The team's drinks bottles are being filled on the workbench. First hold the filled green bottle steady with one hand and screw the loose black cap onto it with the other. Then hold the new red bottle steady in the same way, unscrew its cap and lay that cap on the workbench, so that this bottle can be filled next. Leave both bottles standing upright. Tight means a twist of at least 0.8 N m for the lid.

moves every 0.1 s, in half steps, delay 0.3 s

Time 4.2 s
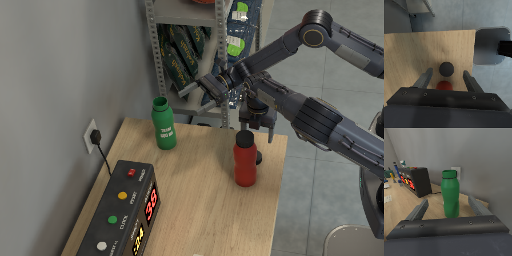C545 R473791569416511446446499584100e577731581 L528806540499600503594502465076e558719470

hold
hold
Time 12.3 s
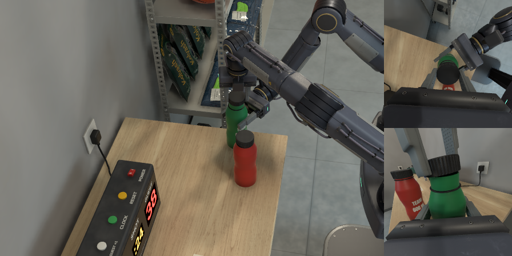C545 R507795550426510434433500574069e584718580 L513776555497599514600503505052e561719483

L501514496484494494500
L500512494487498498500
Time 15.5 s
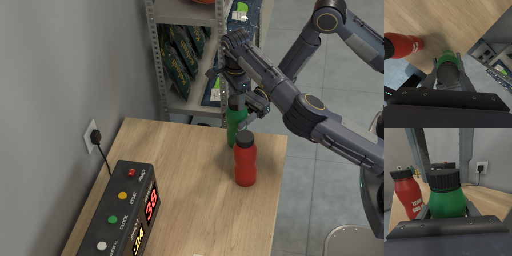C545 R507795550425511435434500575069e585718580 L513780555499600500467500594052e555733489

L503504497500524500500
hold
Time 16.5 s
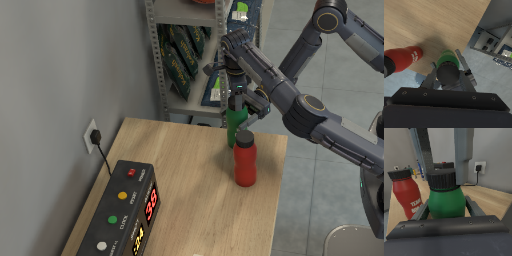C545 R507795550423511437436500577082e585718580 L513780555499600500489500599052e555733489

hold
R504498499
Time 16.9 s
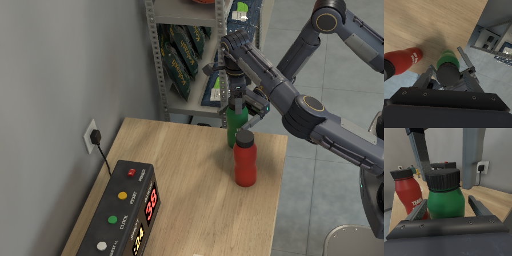C545 R507795550426511433433500574101e584718580 L513780555500600500493500600076e554734489

R552492543 L504450493500502500500
R572488560 L506440484500506500500
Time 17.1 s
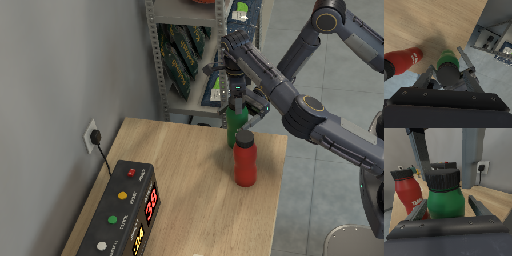C545 R507795550426511433433500574101e584718580 L513780555500600500494500600076e554734489

R569488557e527484530 L506456450500516500500
R555492538e520488517 L510480414500528500500
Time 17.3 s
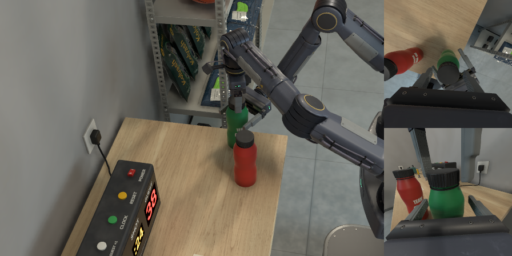C545 R509795552426511433433500574101e585717581 L513778555500600500494500600076e555733489

R549494496500502500500 L511500380500538500500e477478365
R555496461501506502500 L514504369500544500500
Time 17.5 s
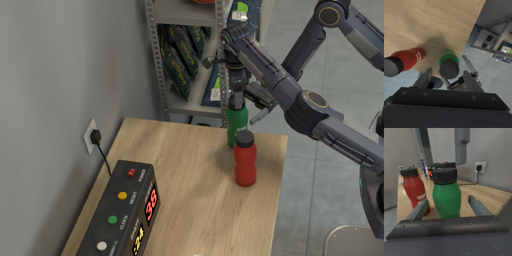C545 R516794558426511433433500574101e589715585 L513772554500600500495500600076e556730490

R571496423501510502500 L515504366500544500500
R579496398500512500500 L515502379499540498500
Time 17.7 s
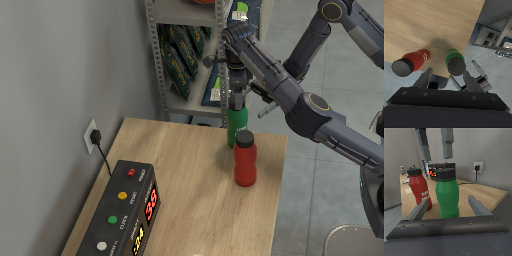C545 R522793563426511433433500574101e591714587 L514769546500600500505500600076e555727480

R565496387500514500500e496482451 L511502416499528498500
R537498391500514500500e482492439 L506502457500516500500
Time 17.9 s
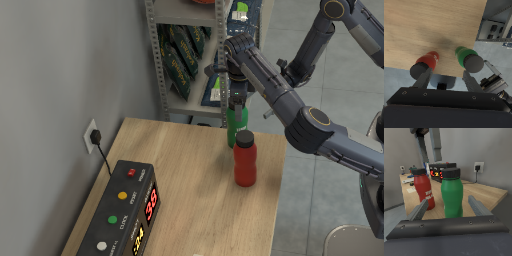C545 R526792562425511434434500575101e593712587 L515770536499600500516500599076e554725465

R506500400500514500500 L503500482
R484498415500514500500 L503498495499502498500
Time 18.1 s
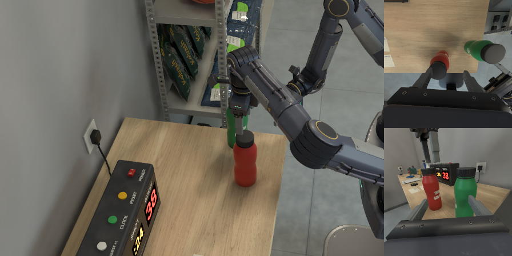C545 R536792550422510438438500579101e595709584 L517770520499600500534500594076e555722452

R476496440500510500500
R482498466500506500500 L502500501500500500500
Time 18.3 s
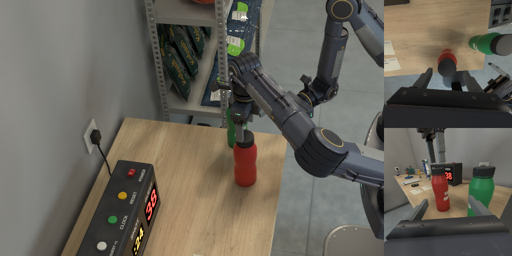C545 R540792539419510443442500582101e593708578 L517771515499600500540500592076e556722447

R490498486
hold
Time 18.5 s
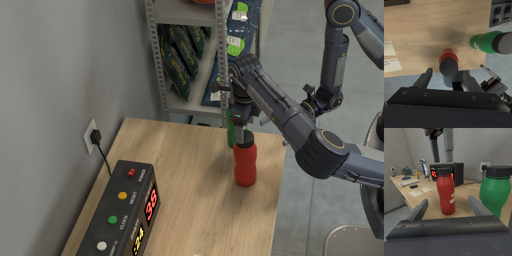C545 R538792529416510447447500585101e591708571 L517771514500600500541500591076e557722447

hold
hold
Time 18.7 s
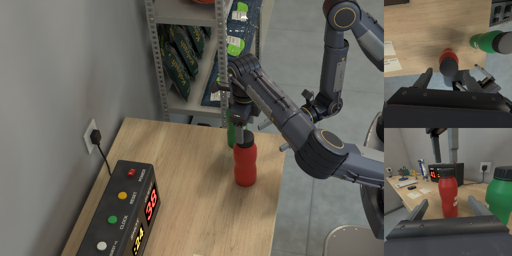C545 R536792525415511449449500586101e590708568 L517771514500600500541500591076e556722447

hold
hold
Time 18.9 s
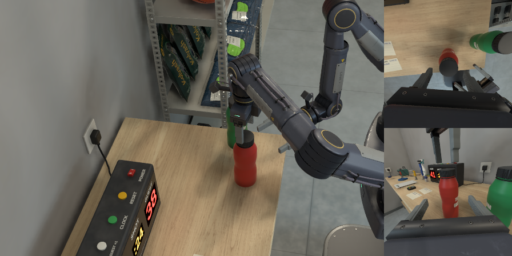C545 R535792525415511449449500586101e590708567 L517771514500600500541500591076e556722447

R501498502 L502498501
hold
R501500502 L502498501
hold
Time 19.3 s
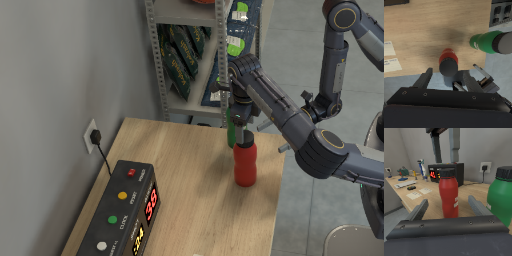C545 R535792525415511449449500586101e590708567 L517771514500600500541500591076e556722447

hold
hold
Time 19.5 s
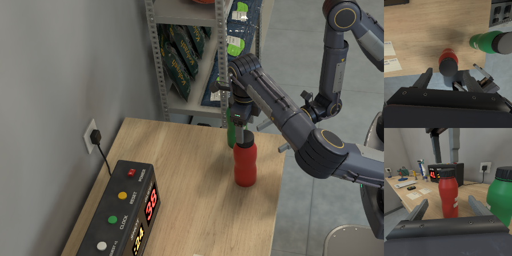C545 R535792525415510449449500586101e590708567 L517771514500600500541500591076e556722447

R497498497 L502500501
R489500491 L502502501500502500500
R470502482 L502510501500506500500
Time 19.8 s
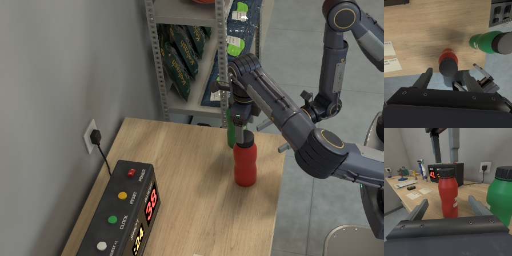C545 R535792525415510449449500586101e590708568 L517771514500600500541500591076e556722447

R454504472 L502516499500508500500
R439504464 L502522499500510500500
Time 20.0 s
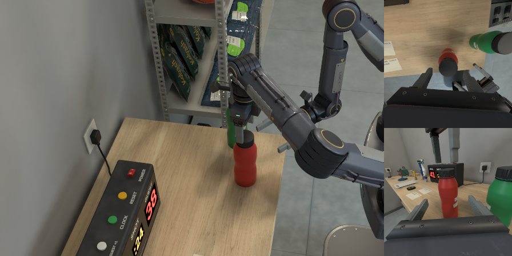C545 R534792525415510449449500586101e590708567 L517771514500600500541500591076e556722447

R438506460499500498500 L502524501500510500500
R435506463 L502524501500512500500
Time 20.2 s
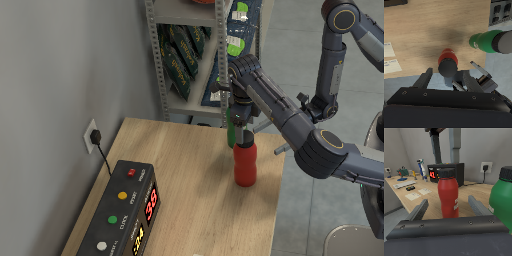C545 R531792523415510449449500586101e589709566 L517772514500600500543500590076e556722447

R439504464 L502522499500510500500e489518497
R451504468 L502518499500508500500
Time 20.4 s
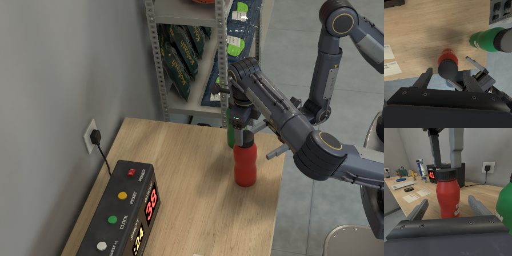C545 R524793518415510449449500586101e587710564 L517775514500600500547500589076e556723447

R467502478 L502512501500506500500
R483500490 L502504501
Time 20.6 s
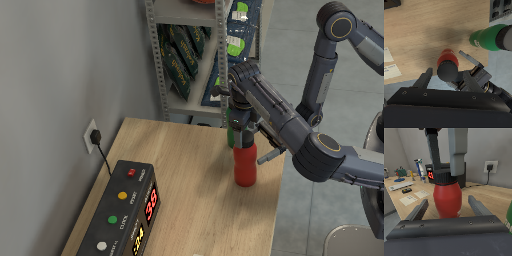C545 R517794515415511449449500586101e586712562 L517777514500600500550500587076e555724446

hold
hold
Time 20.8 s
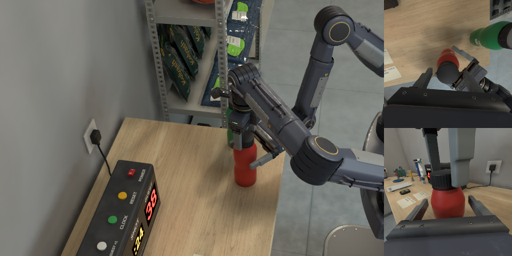C545 R512794511415511449449500586101e584714559 L517779514501600500552500585076e554726446

R504498501500500500460 L502498499500500500460
R502498501500500500460 L502498499500500500460
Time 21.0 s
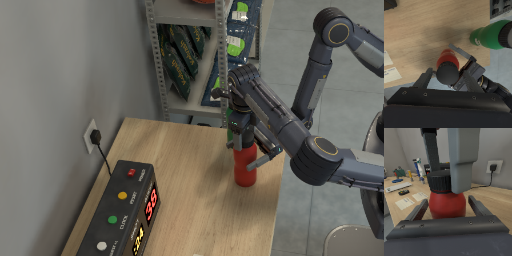C545 R510794511415511449449500586101e583715559 L517780515500600500553500585076e554726446

R502500499500500500460 L502500501500500500460
hold
R502498499501500502460 L502498501500500500460
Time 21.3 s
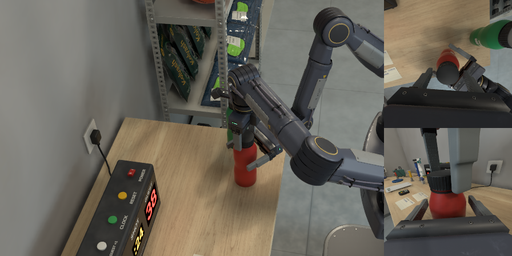C545 R511794511415511449449500586101e583715558 L517779514501600500553500585076e554726446

R502498501501500502460 L502498499501500502460
R502498501500500500460 L502498499501500502490
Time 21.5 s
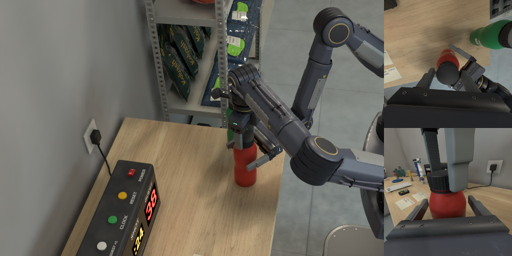C545 R511794511415511449449500586100e583715558 L517780515501600500553500585067e554726446

R504498501498500501490 L502498499500500500490
R502498501498500501490 L500498500500500500490
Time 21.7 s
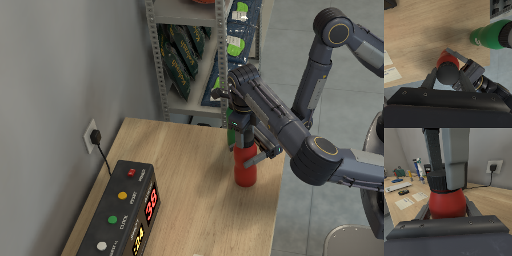C545 R510794511415511449449500586071e583715558 L517780515501600500553500585053e554726446

R502498501500500500490e500500494
hold
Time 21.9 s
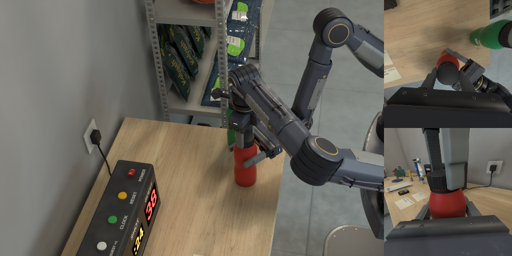C545 R510794511415511449449500586070e583715558 L517780514500600500553500585053e554726445

L502498499
hold
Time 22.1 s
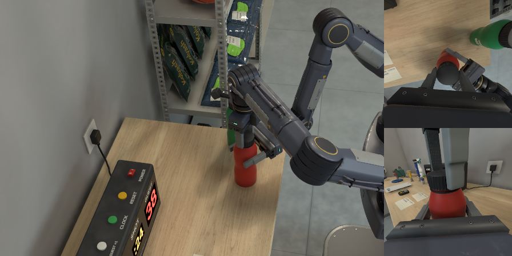C545 R510794511414511449449500586070e583715558 L517780515501600500553500585053e554726446

hold
hold
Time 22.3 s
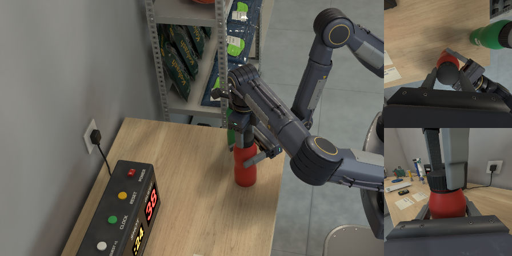C545 R510794511415511449449500586070e583715557 L517780515501600500553499585053e554726446

L502498501501482502500
L502498501501462502500
L501498502501434502500
L501498502498410501500
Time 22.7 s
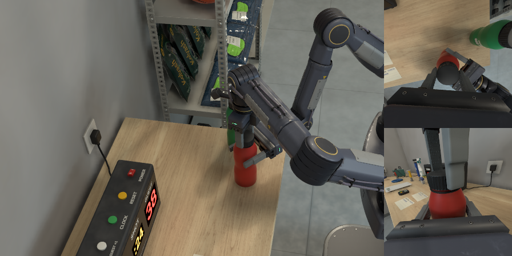C545 R510794511415511449449500586070e583715557 L517780514501600500553499585053e554726446

L500498500498388501500e510482507
L502498499498376501500
